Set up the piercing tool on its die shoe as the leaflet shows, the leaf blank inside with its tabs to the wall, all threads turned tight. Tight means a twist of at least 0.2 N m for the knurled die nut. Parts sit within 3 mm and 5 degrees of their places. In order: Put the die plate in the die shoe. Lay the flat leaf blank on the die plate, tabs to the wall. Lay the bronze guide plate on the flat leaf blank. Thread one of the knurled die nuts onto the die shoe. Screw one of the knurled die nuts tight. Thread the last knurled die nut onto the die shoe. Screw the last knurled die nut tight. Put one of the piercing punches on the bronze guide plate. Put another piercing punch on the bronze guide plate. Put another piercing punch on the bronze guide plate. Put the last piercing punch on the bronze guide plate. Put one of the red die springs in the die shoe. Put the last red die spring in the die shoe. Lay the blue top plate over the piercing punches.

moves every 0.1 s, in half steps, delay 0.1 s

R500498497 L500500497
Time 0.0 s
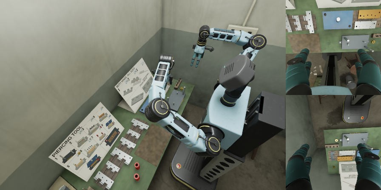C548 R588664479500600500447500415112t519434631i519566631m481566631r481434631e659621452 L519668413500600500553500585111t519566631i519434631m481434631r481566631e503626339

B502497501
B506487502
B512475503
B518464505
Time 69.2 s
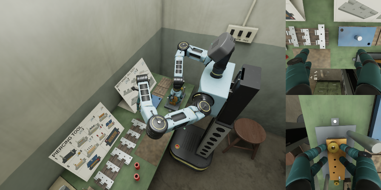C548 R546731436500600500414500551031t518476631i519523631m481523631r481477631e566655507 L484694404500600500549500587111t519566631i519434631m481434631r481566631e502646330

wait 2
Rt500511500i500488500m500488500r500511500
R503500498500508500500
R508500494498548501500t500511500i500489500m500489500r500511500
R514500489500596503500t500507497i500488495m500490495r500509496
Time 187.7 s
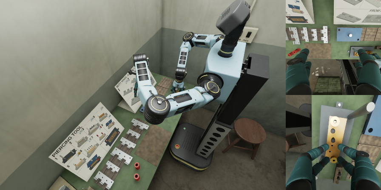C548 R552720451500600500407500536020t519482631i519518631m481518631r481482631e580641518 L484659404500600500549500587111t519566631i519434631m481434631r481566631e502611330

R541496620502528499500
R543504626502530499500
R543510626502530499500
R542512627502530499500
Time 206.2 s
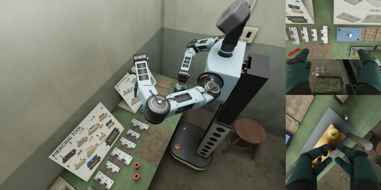C548 R558728450500600500599500517016t518484631i519516631m481512629r481488629e591657517 L484659404500600500549500587111t519566631i519434631m481434631r481566631e502610330

R501476502500498500500m500503501r500497501 L502512476t500488500i500512500m500512500r500488500
R497458510500496500500 L500524450500502500500t500489500i500511500m500511500r500489500
R491444522500490500500 L497536424t500489500i500511500m500511500r500489500
R480434546500480500500 L495548401500502500500t500489500i500511500m500511500r500489500
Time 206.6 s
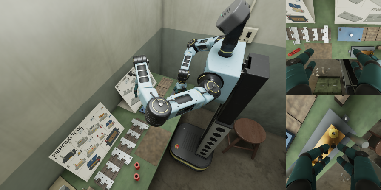C548 R557725451500600500598500518018t518483631i519517631m481516631r481484631e590656518 L484660400500600500549500587090t519553631i519446631m481446631r481554631e503612326

R469428569500468500500 L494556386500502500500t500489500i500511500m500511500r500489500
R460428589500460500500 L493562379498504501500t500489500i500511500m500511500r500489500
R457428598500456500500 L495562378t500489500i500511500m500511500r500489500
R454428601500454500500 L494562376497504500500t500494500i500511500m500511500r500489500
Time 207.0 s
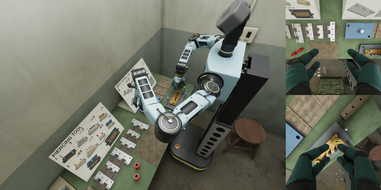C548 R553713460500600500595500532018t518483631i519517631m481517631r481484631e594647524 L483669383500600501550499586065t519540631i519458631m481458631r481542631e513619312

R453430604500454500500 L494562376t500495500i500505500m500505500r500495500
R453432604500454500500 L494564376t500496500i500505500m500505500r500495500
R453434604502454499500 L494562376498502501500t500495499i500506499m500506499r500494499e586530454
R456442597503456500500 L494562376498504501500t500486497i500520495m500520495r500480495e580530464
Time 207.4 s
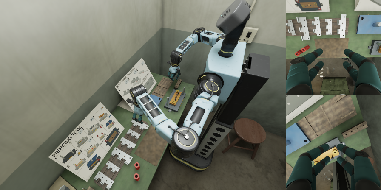C548 R545702477500600500583500556018t518483631i519517631m481517631r481484631e601637529 L481680362501600500552499586048t519532631i519467632m481467632r481533632e527626301

R460454586501460502500 L492562375t500499500i500501500m500501500r500499500
R471474565501470502500 L494562376498504501500t500503501
R481490545500480500500 L492564375r500508502
R491500524 L492562375498504501500
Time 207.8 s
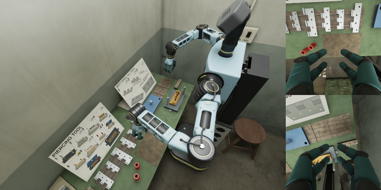C548 R538694492500600500568500574018t518483631i519517631m481517631r481484631e604632530 L480691342500600501553499585036t519527631i519474631m481474631r481526630e541630296

L492562375t500501500e537510492
L492562375498504501500
L491562376
L491564376
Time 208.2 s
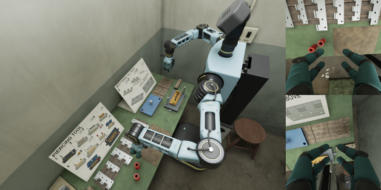C548 R536694495500600500564500576018t518483631i519517631m481517631r481484631e604632530 L478701321501600501555499583043t519530631i519470631m481470631r481529631e548631294

L492564378498502501500e498504501
L493564389e485508504
L493560402498504501500
L495550431
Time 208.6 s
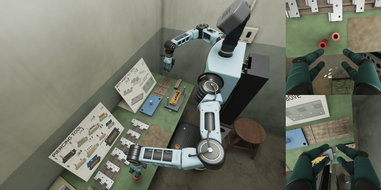C548 R536694495500600500565500576018t518483631i519517631m481517631r481484631e604632530 L476713301501600501556499583044t519530631i519470631m481470631r481529631e548632294

L497538457
L498522481
hold
hold
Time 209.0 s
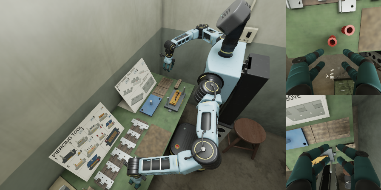C548 R536694495500600500565500576018t518483631i519517631m481517631r481484631e604632530 L476720291501600501557499582044t519530631i519470631m481470631r481529631e545632295

hold
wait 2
L498506501
L495516504500500503500
L490530507e466490508
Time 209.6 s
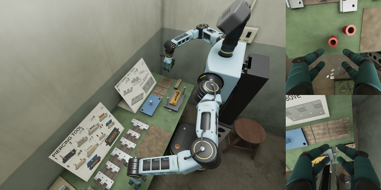C548 R536694495500600500565500576018t518483631i519517631m481517631r481484631e604632530 L476721291501600500557500582044t519530631i519470631m481470631r481529631e544632295

L487542510e453486514
L489548509e448484517
L494548505e449488519
L498540504
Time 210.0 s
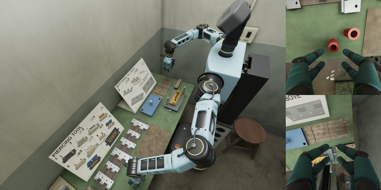C548 R536694495500600500565500576018t518483631i519517631m481517631r481484631e604632530 L473727292500600500557500582044t519530631i519470631m481470631r481529631e538630297

L501532502
L503520500
hold
hold
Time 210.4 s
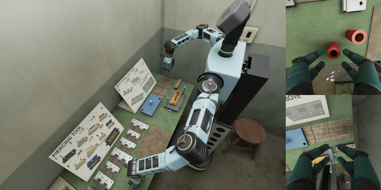C548 R536694495500600500565500576018t518483631i519517631m481517631r481484631e604632530 L473734293500600500557500582044t519530631i519470631m481470631r481529631e532630299

hold
hold
Lt500488500i500512500m500512500r500488500
hold
Lt500487500i500513500m500513500r500487500
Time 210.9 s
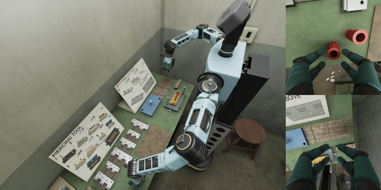C548 R536694495500600500565500576018t518483631i519517631m481517631r481484631e604632530 L473734293499600500557500582034t519525632i519474632m481474632r481525632e531630299

Lt500497498i500506498m500506498r500494498
Lt500486494i500523490m500520491r500480491
Lt500476486i500538477m500533479r500467479
L503492500t500471484i500542472m500535475r500465475
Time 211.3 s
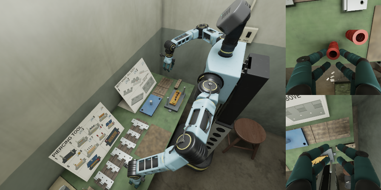C548 R536694495500600500565500576018t518483631i519517631m481517631r481484631e604632530 L473734293499600500557500582023t519519630i519480631m481490628r481509628e531630299

L504480502t500470484i500544471m500527480r500473480
L504456505t500470485i500544470m500527481e525490486
L506426508
L507402520r500473480
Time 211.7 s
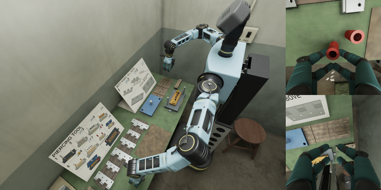C548 R536694495500600500565500576018t518483631i519517631m481517631r481484631e604632530 L473730293499600500557500582021t519518629i519480631m481495625r481505625e534629298

L510384536
L515386559500498500500
L523400586
L530426608e530492493
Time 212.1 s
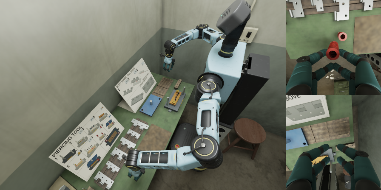C548 R536694495500600500565500576018t518483631i519517631m481517631r481484631e604632530 L474713299499600500557501582021t519518629i519480631m481495626r481505625e544626294

L532452624e513498497
L534472633500498497500e496502501
L534484637e482502503
L534488640502498499500e466502508
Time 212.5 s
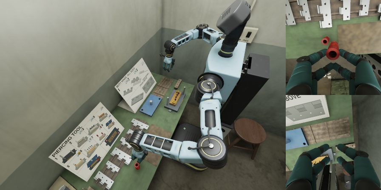C548 R536694495500600500565500576018t518483631i519517631m481517631r481484631e604632530 L479705319499600499556501583021t519518629i519480631m481495626r481505625e548625293

L537490640502498499500e459502512
L537488640e448504514
L537488640503498500500t500471485i500545469m500527480
L537488638
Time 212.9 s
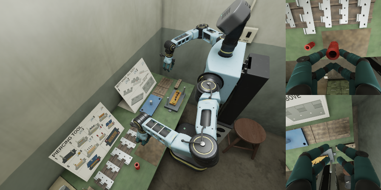C548 R536694495500600500565500576018t518483631i519517631m481517631r481484631e603632530 L484703342499600499555501583021t519518629i519480631m481495626r481505625e542625295

L540490638502498499500
L543490636502498499500
L549490634
L557488630503498500500
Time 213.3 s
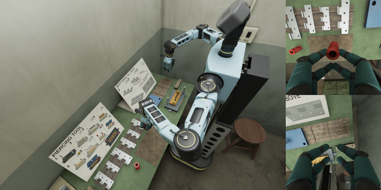C548 R536694495500600500565500576018t518483631i519517631m481517631r481484631e604632530 L490702365499600499554501584021t519518629i519480631m481495625r481505625e529626300

L564488627503498500500
L572488624e411504581
L577490620502498499500e412504595
L581490616e415500603
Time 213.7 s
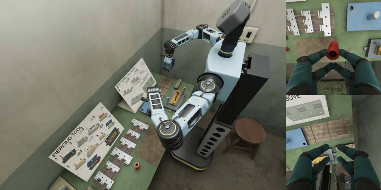C548 R536694495500600500565500576018t518483631i519517631m481517631r481484631e604632530 L501700386499600499553501585021t519518629i519480631m481495625r481505625e514628311

L588490612502498499500
L594490607
L599490600
L602490598502498499500
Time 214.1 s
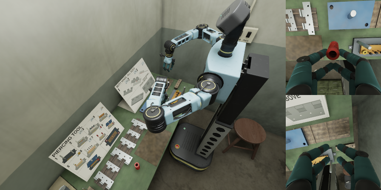C548 R536694495500600500565500576018t518483631i519517631m481517631r481484631e604632530 L515699405499600499553501585021t519518629i519480631m481495625r481505625e501628329

L604490597
L606490595502498499500e478514653
L606490595e492512654
L606490595503498500500
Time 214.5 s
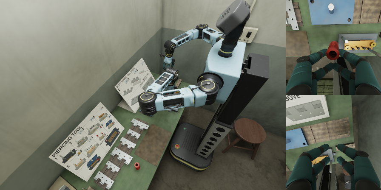C548 R536694495500600500565500576018t518483631i519517631m481517631r481484631e604632530 L532697421500600499552501586021t519518629i519480631m481495625r481505625e494631353

L606490595
L606490593502498499500
L606490593502498499500
L604492594
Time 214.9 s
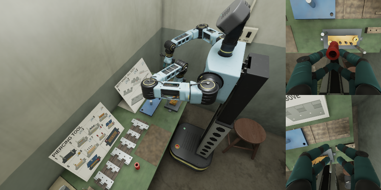C548 R536694495500600500565500576018t518483631i519517631m481517631r481484631e604632530 L549696437499600499551501586021t519518629i519480631m481495625r481505625e496633380

L604496594t500471486i501545468
L598510589
L590524578502498499500
L568536559
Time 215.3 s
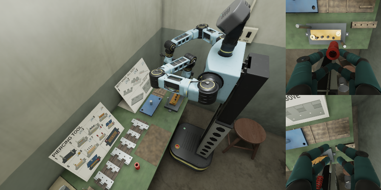C548 R536694495500600500565500576018t518483631i519517631m481517631r481484631e604632530 L566696453499600499550502586021t519518630i519481631m481495625r481505625e507636401

L541538537
L518532517
hold
hold
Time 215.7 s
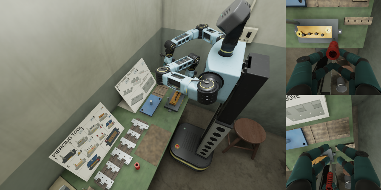C548 R536694495500600500565500576018t518483631i519517631m481517631r481484631e603632530 L573702459500600499550501587021t519518630i519481631m481495625r481505625e516639410

L499500498503500500500
hold
hold
L500500497
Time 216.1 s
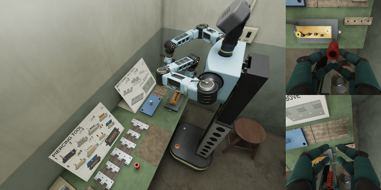C548 R536694495500600500565500576018t518483631i519517631m481517631r481484631e604632530 L573703460500600500550500587021t519518630i519481631m481495625r481505625e516639410

hold
L501500494
L502500493502500499500
L502504493t499471486i501545468
L502510493i501545467
L501514494
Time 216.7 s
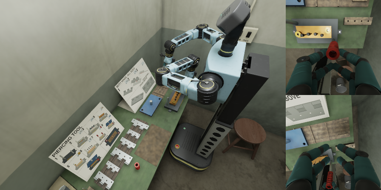C548 R536694495500600500565500576018t518483631i519517631m481517631r481484631e604632530 L573703459500600500550500587021t519518630i519481631m481495625r481505625e515639409

L502518496
L500520497
L502526499
L500538497
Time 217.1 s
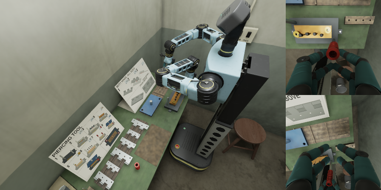C548 R536694495500600500565500576018t518483631i519517631m481517631r481484631e604632530 L573706459500600500550500587021t518518630i519481631m481495625r481505625e516641409

L500554497
L502566499
L502572499
L502570499
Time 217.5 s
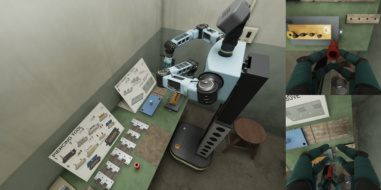C548 R536694495500600500565500576018t518483631i519517631m481517631r481484631e604632530 L573714459500600500550500587021t518518630i519481631m481495625r481505625e517644409

L500562497
L500548497
L500534497
L500522497
